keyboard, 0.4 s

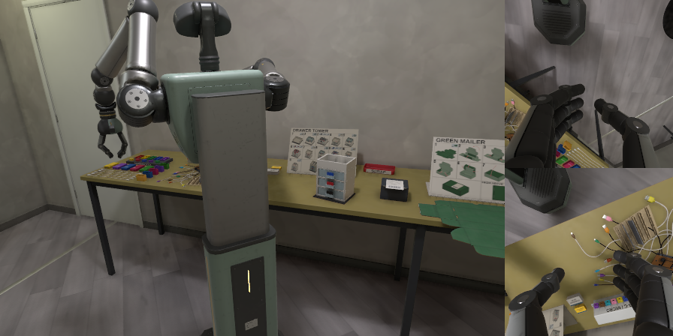R -182 417 1615, 2 100 0, -79 2 61, 74, tips 0 -47 145, 23 45 147, 0 45 147, -23 45 146. L -578 326 1209, -1 100 0, -91 -1 -42, 15, tips 0 17 144, 23 -15 146, 0 -16 146, -23 -15 146. Base. Camera 659, -1 32 95, 100 4 0

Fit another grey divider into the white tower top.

R> a1 B 56 57 0.0
